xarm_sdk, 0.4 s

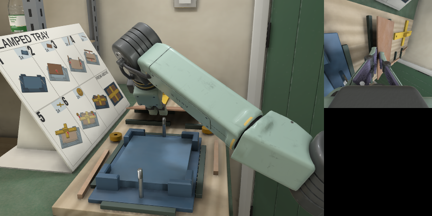R 711 -249 75, -26 -67 -70, -25 -65 71, 5. Base. Camera 839 457 326, -18 -93 -33, -98 20 -2
arm.set_servo_cartesian([710.8, -249.1, 75.1, 134.4, 0.1, -21.4])
arm.set_gripper_position(37)
base.move(0.0, 0.0, 0.0)

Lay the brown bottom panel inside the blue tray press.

arm.set_servo_cartesian([709.2, -253.3, 89.7, 134.6, -0.1, -21.5])
arm.set_gripper_position(1)
base.move(-0.1, 0.0, 0.0)
